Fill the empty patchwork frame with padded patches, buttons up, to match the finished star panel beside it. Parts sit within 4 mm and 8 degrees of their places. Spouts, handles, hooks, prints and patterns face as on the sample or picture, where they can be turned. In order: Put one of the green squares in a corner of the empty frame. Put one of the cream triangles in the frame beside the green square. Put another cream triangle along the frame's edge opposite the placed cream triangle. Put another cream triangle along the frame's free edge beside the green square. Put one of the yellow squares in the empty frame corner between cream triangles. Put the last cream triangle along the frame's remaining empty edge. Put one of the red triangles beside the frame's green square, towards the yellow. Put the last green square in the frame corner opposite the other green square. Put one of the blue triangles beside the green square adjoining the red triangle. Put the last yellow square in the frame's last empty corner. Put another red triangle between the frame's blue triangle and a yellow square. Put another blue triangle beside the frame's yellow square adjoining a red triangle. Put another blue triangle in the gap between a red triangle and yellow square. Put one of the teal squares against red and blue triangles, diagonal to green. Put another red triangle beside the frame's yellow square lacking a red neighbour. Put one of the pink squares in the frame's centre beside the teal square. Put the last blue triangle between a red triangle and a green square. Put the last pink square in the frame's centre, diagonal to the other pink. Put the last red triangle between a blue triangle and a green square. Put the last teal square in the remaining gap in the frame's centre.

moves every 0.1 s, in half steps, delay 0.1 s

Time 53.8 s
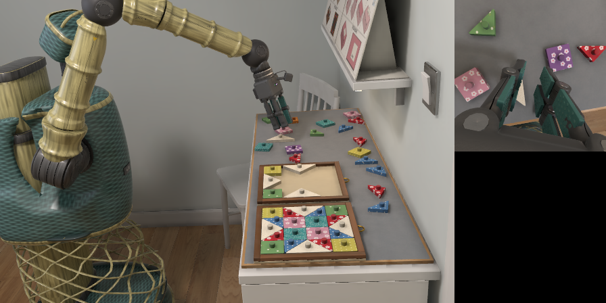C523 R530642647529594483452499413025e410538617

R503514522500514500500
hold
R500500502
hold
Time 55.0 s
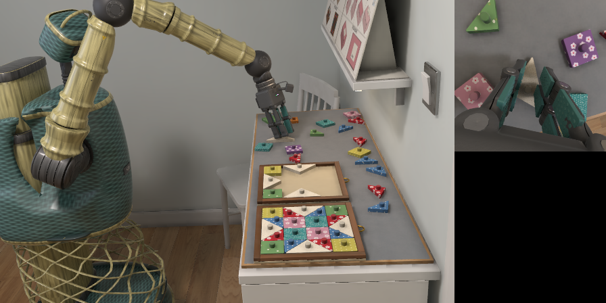C523 R531652651529594480444500417025e414540628

hold
R500498502500500500475
hold
R500500500
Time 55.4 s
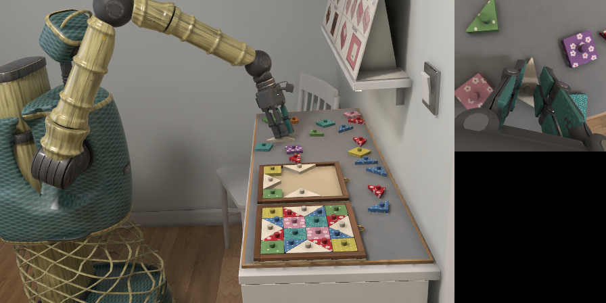C523 R531652651529594481444500417017e414540628

hold
R500498500
R500482500
R500464498500498500500
R503454487500490500500e489492462
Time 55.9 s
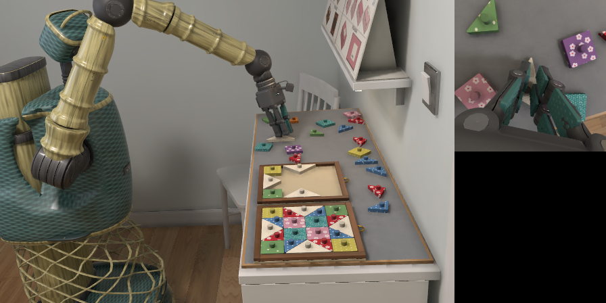C523 R531650651529594480444500417012e413540628

R510458473500480500500
R518472455500470500500
R521482441500464500500
R522490431500464500500
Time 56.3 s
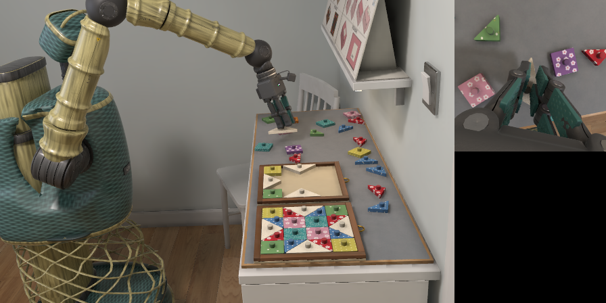C523 R533642646531594484456500410012e412539616

R525496426500464500500
R526500428500462500500e512528388
R524500428500462500500e510534388
R523500426500464498500e507538393
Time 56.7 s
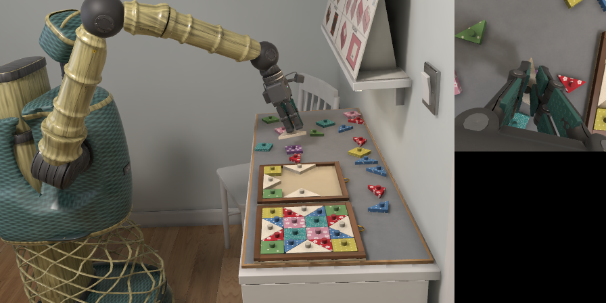C523 R538641630533594494483499401012e414543593

R523498426500464498500e505542396
R521500427500464500500e507546402
R521500427500462500500
R522500429500462500500
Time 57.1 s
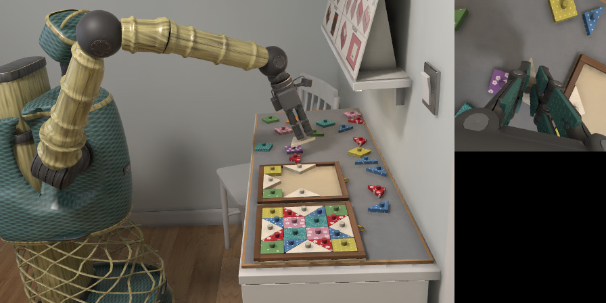C523 R543641614534594503511499401012e416552570

R521500427500464500500
R521498427500464498500
R521498427500464498500
R519500427500462500500
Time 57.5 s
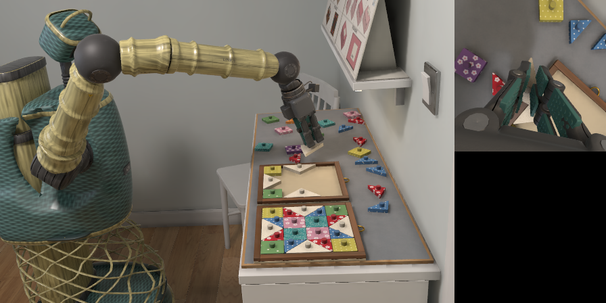C523 R548641598532594513538500408012e418564553

R519502427500462500500e515562445
R521500425500464500500e517562453
R519500427500464500500
R517504436500464498500
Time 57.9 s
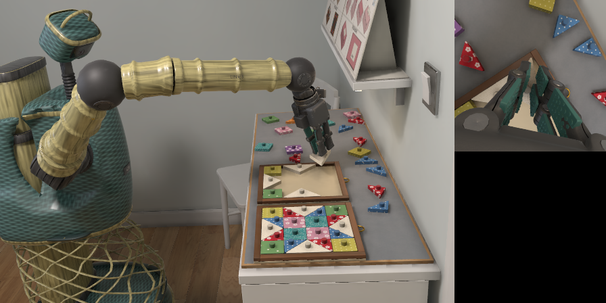C523 R553641582526594521563500422012e421577541

R513510445500464498500
R508516459498470500500
R506520474498480500500
R504512491500490498500
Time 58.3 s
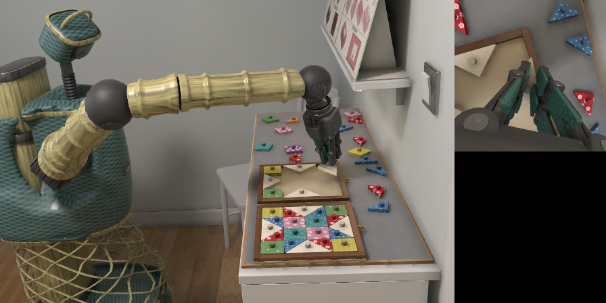C523 R556643569520594528581500441012e425587536

hold
R498498500
hold
R500502502
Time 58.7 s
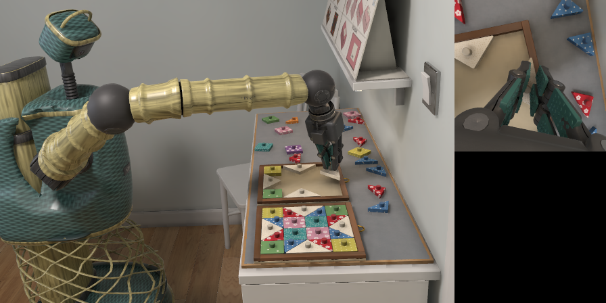C523 R556645568519594528583499445012e426588536

R499510502500498502500
R497518505
R497522503
R498520500
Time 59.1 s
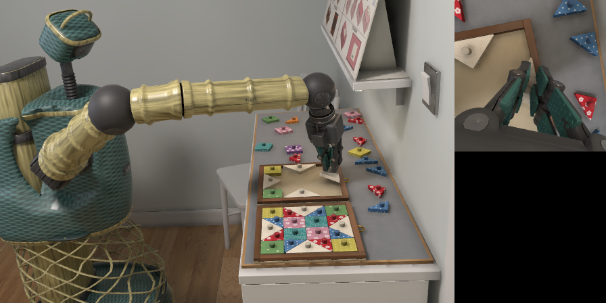C523 R556647568518594529584500446012e426589535

R500516500
R502514501
R502508501
hold
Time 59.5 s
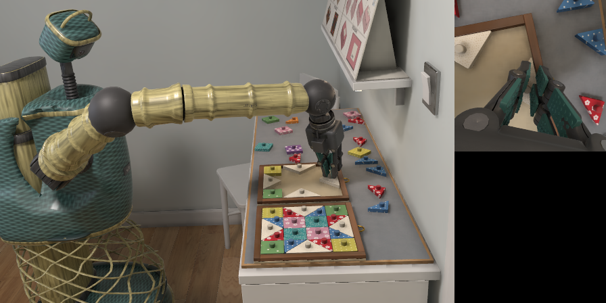C523 R556651568518594529584500446012e426590535

hold
R500502500500500498513
hold
hold
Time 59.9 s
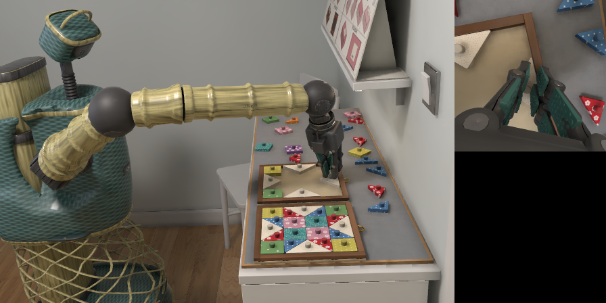C523 R556651568519594529584500446019e426590535

R500500502
R500490502
R500472502
R504458509500504500500e499490506
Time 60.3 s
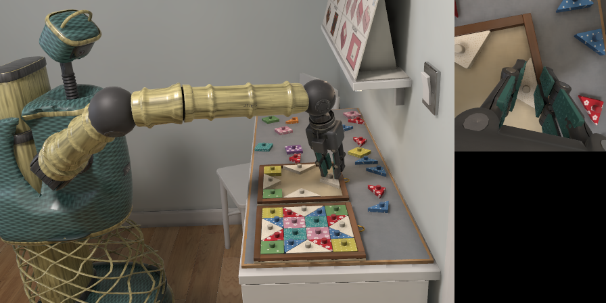C523 R556650568519594529584500446025e426590535

R512452522503514497500
R523464542507522494500
R533480560508530492500
R540492573508534492500
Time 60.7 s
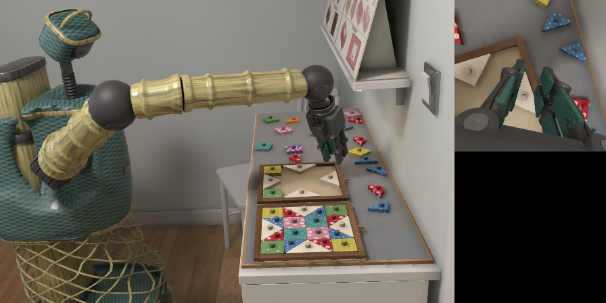C523 R560642574525592529577499436025e426587537

R544498578508534490500
R544498580508534490500
R545498582507534488500e520474549
R545496582507534488500
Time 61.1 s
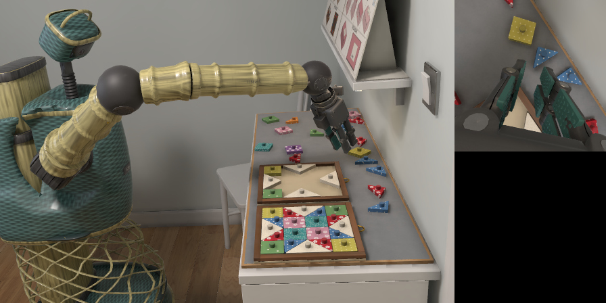C523 R569641591539588526557499418025e430581546

R542498580507534488500
R543498582505534486500
R543498582503534487500
R543498584503536487500
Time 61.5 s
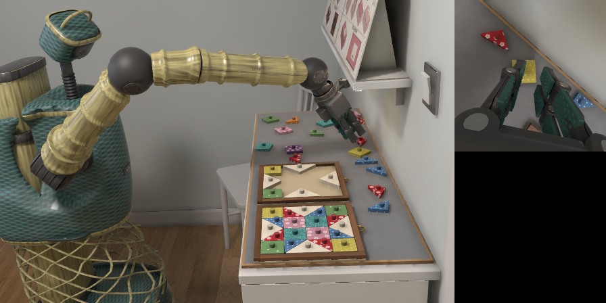C523 R579641609552583518535499406025e434573561

R543498582503536487500e524456622
R538500579503534485500e522460631
R534504572501534485500e516466642
R529510559499532488500
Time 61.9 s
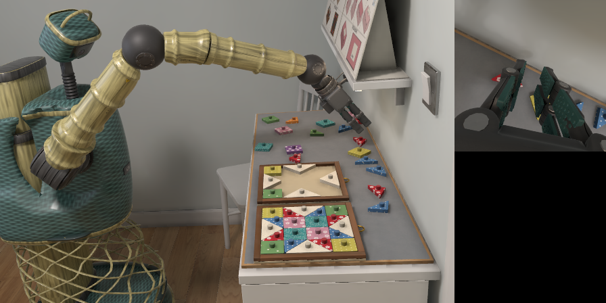C523 R587641626563577505509499400025e439564587

R520514540500524490500
R511514520499516494500
hold
R499498502500502498500
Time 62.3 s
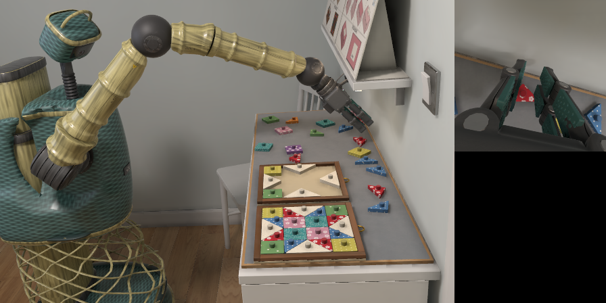C523 R591643633568573495493499400025e441561610

hold
R500500500
R502512501
R500532500
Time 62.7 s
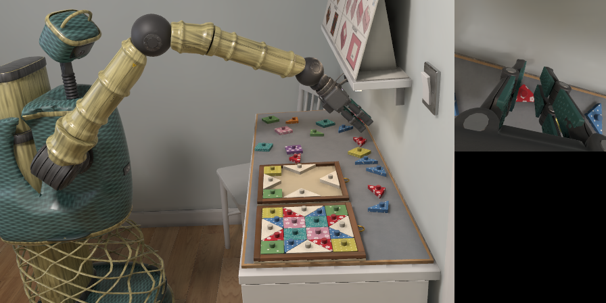C523 R591643633568573495493499400025e441560612

R500538500
R500530502
R499518502
hold
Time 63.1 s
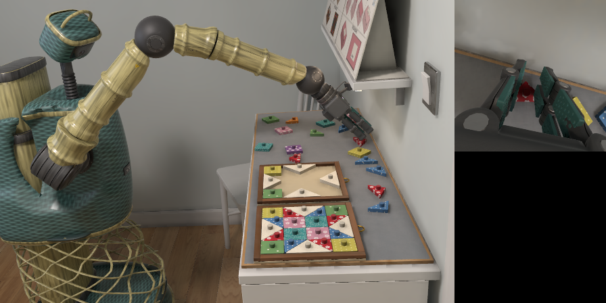C523 R591650634568573495493499400025e443562613

hold
hold
hold
R500500500500500500475
hold
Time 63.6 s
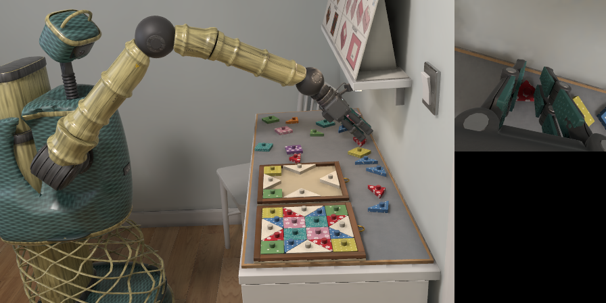C523 R591651634568573495493499400025e443562614

hold
hold
R500490500
R500472500
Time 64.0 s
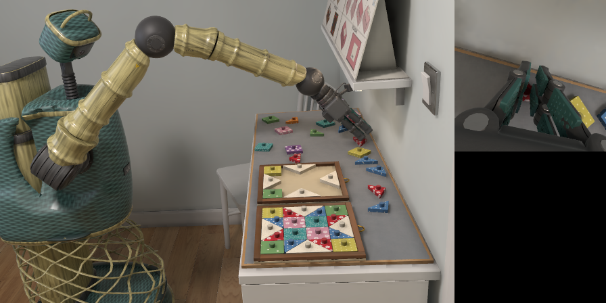C523 R591651634568573495493499400011e443562614

R492458492502504500500
R478454479502512500500
R460460462500518500500
R443474444498524500500e450456524
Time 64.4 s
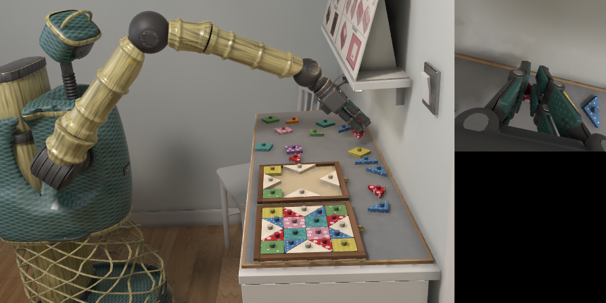C523 R588642630568573491487500401011e439558614

R429486429499528502500
R423496422500530502500
R421500420500530500500
R421500420498530500500
